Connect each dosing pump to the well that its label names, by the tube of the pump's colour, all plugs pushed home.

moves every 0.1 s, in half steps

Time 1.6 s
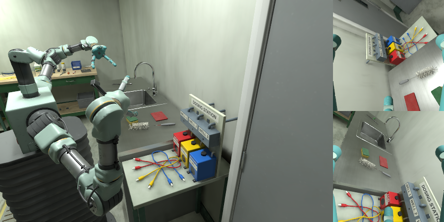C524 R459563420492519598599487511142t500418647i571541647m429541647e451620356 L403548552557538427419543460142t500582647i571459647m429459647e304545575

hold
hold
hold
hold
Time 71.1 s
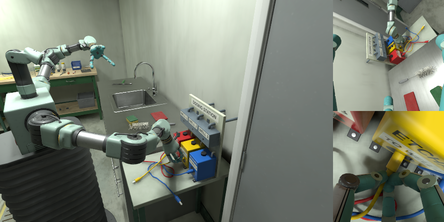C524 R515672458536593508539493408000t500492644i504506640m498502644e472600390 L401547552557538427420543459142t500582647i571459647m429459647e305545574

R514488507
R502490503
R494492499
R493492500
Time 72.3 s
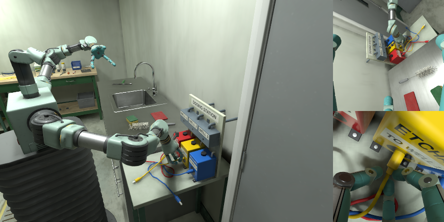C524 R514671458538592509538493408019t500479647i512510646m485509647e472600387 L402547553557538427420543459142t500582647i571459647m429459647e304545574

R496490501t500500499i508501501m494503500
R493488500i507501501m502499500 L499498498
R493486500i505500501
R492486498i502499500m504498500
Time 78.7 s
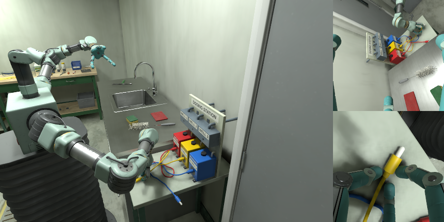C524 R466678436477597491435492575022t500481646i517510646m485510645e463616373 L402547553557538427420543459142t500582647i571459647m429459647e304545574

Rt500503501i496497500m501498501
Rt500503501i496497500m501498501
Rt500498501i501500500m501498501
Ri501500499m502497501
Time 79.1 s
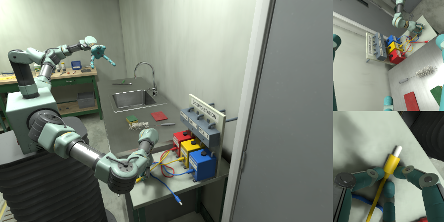C524 R466678436477597491435492575016t500484646i515509647m487509646e463616373 L402547553557538427420543459142t500582647i571459647m429459647e304545574

hold
Rm502498501
Rm503498501
Rm503498501
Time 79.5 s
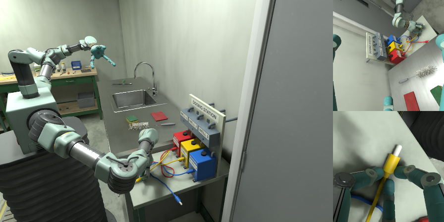C524 R466678436477597491435492575014t500483646i515509646m491506646e463616373 L402547553557538427420543459142t500582647i571459647m429459647e304545574

Rm503497501
Rm503497500
Rm504497500
Rm504497500
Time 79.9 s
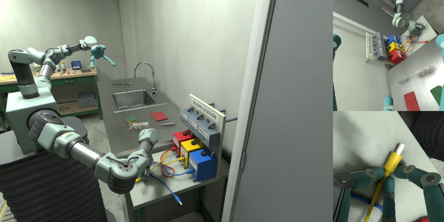C524 R466678436477597491435492575011t500483646i516509646m495504647e463616373 L402547553557538427420543459142t500582647i571459647m429459647e304545574

Rm504497500
Rm504496500
Rt500513494i483490490m517489487
Rt500526484i467481474m531481468
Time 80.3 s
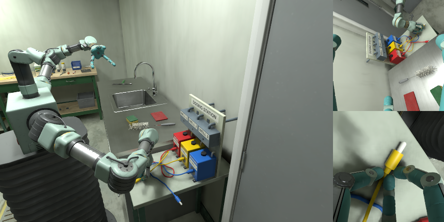C524 R466679436477597491435492575006t500484646i512507645m498502647e463616373 L402547553557538427420543459142t500582647i571459647m429459647e304545574

Rt500535474i461478461m538477449
Rt500533476i467481466m538477451
Ri469481468
hold
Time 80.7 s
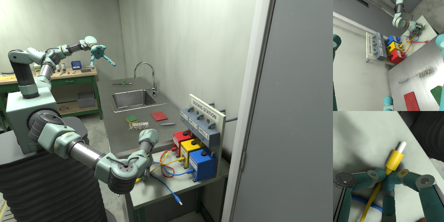C524 R466679435477597491435492575000t500487644i505504641m499501646e463616373 L402547553557538427420543459142t500582647i571459647m429459647e304545574

hold
R496496498m538478452
R496486498
R497464499500494500500
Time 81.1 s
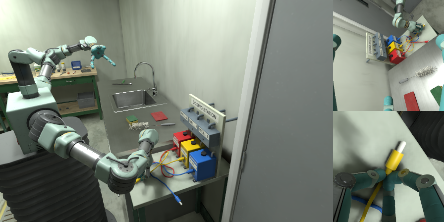C524 R466679435477597490434492575000t500486644i505504641m499501646e463616373 L402547553557538427420543459142t500582647i571459647m429459647e304545574

R498438501501486497500t500528482i473483475m534480461
R501412504503470493500t500523486i478486482m530482470
R501396509504456492500
R503392515505446489500
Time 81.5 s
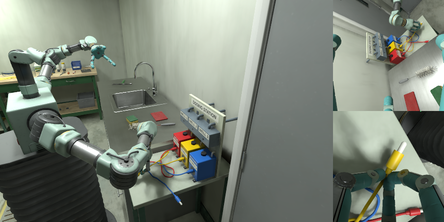C524 R466667436481597489425493566000t500486644i505504642m499501646e465610373 L402547553557538427420543459142t500582647i571459647m429459647e304545574

R505398518508440490500t500521488i481488484m528483473
R507410522508436490500t500516492i487491490m522487481
R509420525509436492500t500515493i488492492m521488483
R511428527507434493500i488491491m521487482
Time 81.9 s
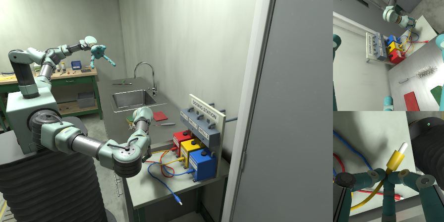C524 R468652440490599488407495536000t500486645i505505642m499502646e468601377 L402547553557538427420543459142t500582647i571459647m429459647e304545574

R512434528508436494500i488491491
R514440529508434494500t500496502i504500504m499499500
R516446531508434497500
R516450531508434497500i503500504
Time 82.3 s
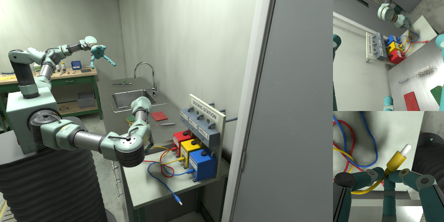C524 R471642444497599490400497500005t500483647i508506645m497503647e470594381 L402547553557538427420543459142t500582647i571459647m429459647e304545574

R518454534506434498500i499498501
R519456533506434498500i497498501
R521460534504434499500i495497500
R521464534502436499500i494497500
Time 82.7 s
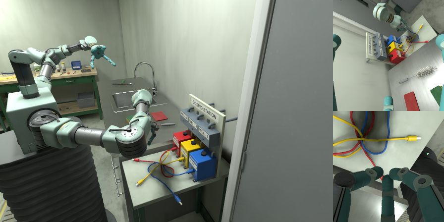C524 R474635450501600493407498464005t500482647i509505648m496501647e472588385 L402547553557538427420543459142t500582647i571459647m429459647e304545574

R515474526502454499500t500503499i495497497m504499498
Rt500519491i477487482m522489483
R502494503502490499500t500505500i496498498m501502499
R499498498t500502502
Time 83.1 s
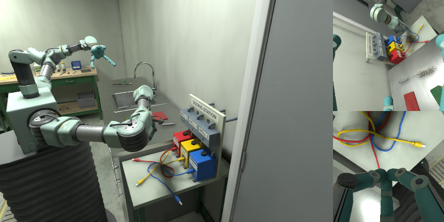C524 R476632454503600494416499445000t500488645i506502647m496499646e472585388 L402547553557538427420543459142t500582647i571459647m429459647e304545574

Rt500502501i498500500
Rt500502500i501501499m497503500
R497502492500506500500t500493500i510506499m489508500
R495506482497514499500t500486500i515509499m485510500
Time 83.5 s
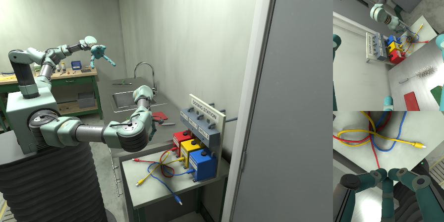C524 R476633454503600494416499445005t500488647i509504647m491504647e472585387 L402547553557538427420543459142t500582647i571459647m429459647e304545574

R492516467496532501500t500488500i512508500m488508500
R489524452493548500500
R489532447491562501500
R489536447489570502500
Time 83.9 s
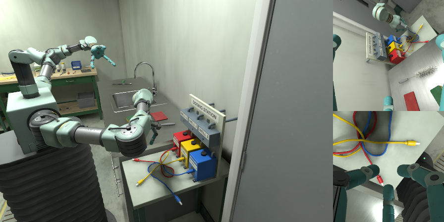C524 R475636447501600490406498465032t500476647i521512647m479512647e471587383 L402547553557538427420543459142t500582647i571459647m429459647e304545574

R492540455489572502500
R491542461488574503500
R494546466489574505500
R494550470489574505500
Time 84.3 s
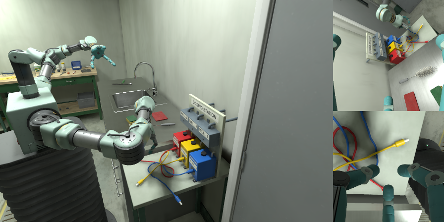C524 R474643441494599485400495506032t500476647i521512647m479512647e470592380 L402547553557538427420543459142t500582647i571459647m429459647e304545574

R496556472490574507500
R495564474491574508500
R496576479493570507500
R497588481494562506500
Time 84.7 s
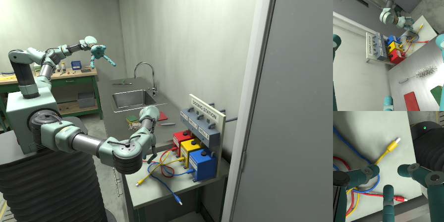C524 R473653436484597485412492546032t500476647i521512647m479512647e468600376 L402547553557538427420543459142t500582647i571459647m429459647e304545574

R497586485496546505500
R498574489498530504500
R497548495499516503500
hold
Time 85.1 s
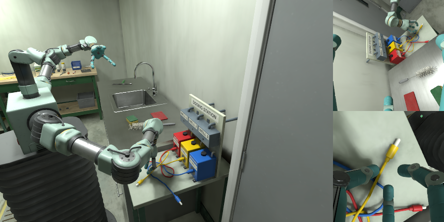C524 R473666435478597487424491564032t500476647i521512647m479512647e466608374 L402547553557538427420543459142t500582647i571459647m429459647e304545574

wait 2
R499498498
hold
R498502497
R493512493
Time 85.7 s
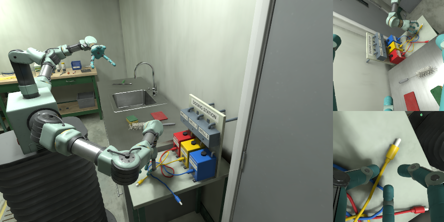C524 R473667435477597487424491565032t500476647i521512647m479512647e466608374 L402547553557538427420543459142t500582647i571459647m429459647e304545574

R488526489
R483540485
R482548483
R484548487
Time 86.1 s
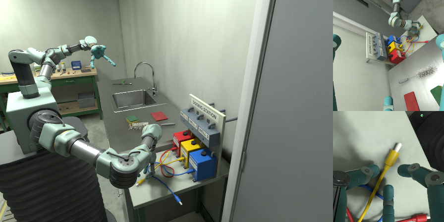C524 R471673433477597487424491565032t500476647i521512647m479512647e465611372 L402547553557538427420543459142t500582647i571459647m429459647e304545574

R489540491
R494530494
R498518497
R498512497
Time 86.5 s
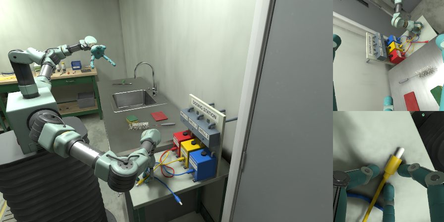C524 R470678432478597488424491565031t500476646i521512647m481512646e464613372 L402547553557538427420543459142t500582647i571459647m429459647e304545574

Rm497500501
hold
hold
Rt500504501i495497500m501498502
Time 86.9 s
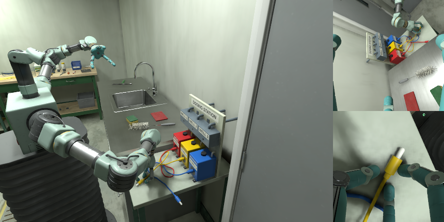C524 R470678432478597488424491565031t500477646i521512647m481512645e464613372 L402547553557538427420543459142t500582647i571459647m429459647e304545574

hold
Rt500504500m501498501
Rt500505500i495497500m502497501
Rt500505500i495497500m502497501
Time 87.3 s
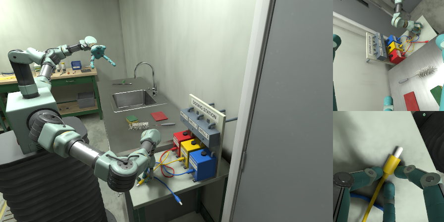C524 R470678432478597488424491565019t500483646i515509647m486510646e464613372 L402547553557538427420543459142t500582647i571459647m429459647e304545574

Ri495497499m502497501
Rt500498501i499499499m502497501
Ri500499499m502497501
Rm502497501
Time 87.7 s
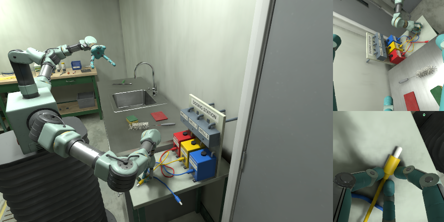C524 R470678432478597487424491565014t500484646i515509647m490507646e464613372 L402547553557538427420543459142t500582647i571459647m429459647e304545574

Rm503497501
Rt500498501m503497501
Rm503497500
Rm504497500
